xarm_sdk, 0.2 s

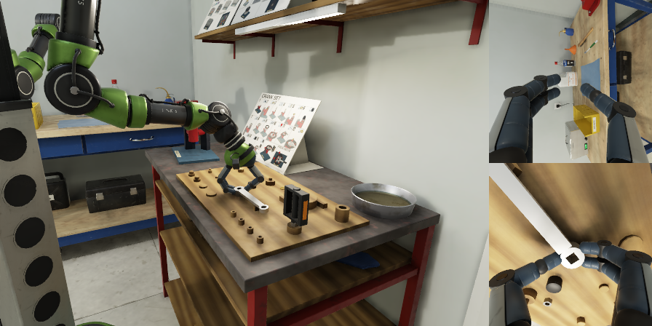R 283 -441 869, 0 0 -100, -27 96 0, 22, tips 0 -19 127, 12 20 131, -12 21 130. L 610 413 1241, 90 33 -30, -29 -10 -95, 30, tips 0 24 145, 12 -23 146, -12 -23 146. Base. Camera -504 -705 1223, 91 29 -30, 31 -95 1
right.set_servo_cartesian([283.0, -440.6, 869.3, -179.8, 0.2, -164.3])
right.set_gripper_position(150)
right.move_thumb(0.0, -19.1, 127.4)
right.move_index(11.5, 19.9, 130.7)
right.move_middle(-11.5, 20.7, 130.3)
left.set_servo_cartesian([610.4, 413.0, 1241.3, -107.7, 0.2, -70.1])
left.set_gripper_position(200)
left.move_thumb(0.0, 24.0, 145.5)
left.move_index(11.5, -22.9, 146.1)
left.move_middle(-11.5, -22.9, 146.1)
base.move(0.0, 0.0, 0.0)

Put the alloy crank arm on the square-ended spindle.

right.set_servo_cartesian([285.3, -438.0, 883.9, -179.8, 0.1, -164.8])
right.set_gripper_position(49)
right.move_thumb(0.0, -8.3, 122.3)
right.move_index(11.5, 9.6, 125.6)
right.move_middle(-11.5, 10.2, 125.5)
left.set_servo_cartesian([610.3, 413.0, 1241.4, -107.7, 0.3, -70.1])
left.set_gripper_position(203)
left.move_thumb(0.0, 23.6, 145.4)
left.move_index(11.5, -23.2, 146.2)
left.move_middle(-11.5, -23.2, 146.2)
base.move(-0.1, -0.1, 0.0)
